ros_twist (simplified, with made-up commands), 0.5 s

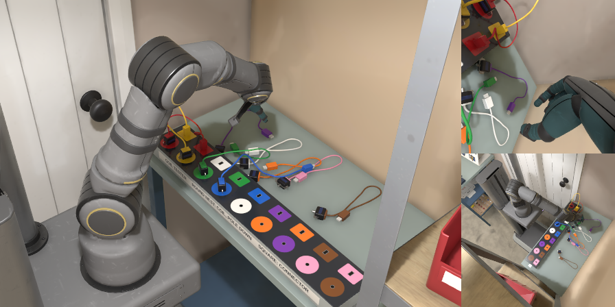R 507 131 1001, 45 -9 -89, 21 98 1, 21, tips 12 16 104, 13 63 105, 5 36 62. Base. Camera -250 -710 1838, 48 59 -65, 78 -62 1

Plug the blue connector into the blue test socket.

twist: {linear: {x: 0.067, y: -0.136, z: -0.007}, angular: {x: -0.01, y: -0.03, z: 0.05}}
gripper: {position: 0.021}
thumb: {thumb_x: 0.000, thumb_y: 0.000, thumb_z: 0.000}
index: {index_x: 0.000, index_y: 0.000, index_z: 0.000}
middle: {middle_x: 0.000, middle_y: 0.000, middle_z: 0.000}
cmd_vel: {linear: {x: 0.000, y: 0.000}, angular: {z: 0.000}}
